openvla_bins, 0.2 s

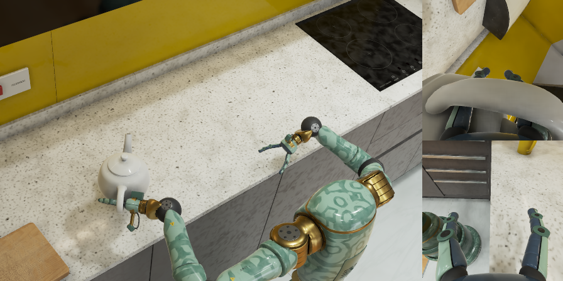R 191 65 1932, -76 64 -11, -62 -68 39, 83, tips 0 -50 96, 0 49 97. L -277 159 1583, -98 -12 18, -16 -21 -97, 18, tips 0 20 98, 0 -8 102. Camera 1508, 12 -67 -73

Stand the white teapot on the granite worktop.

128 128 128 128 128 128 255 128 128 128 128 128 128 124 148 114 121 129 127 207 128 128 128 128 128 128
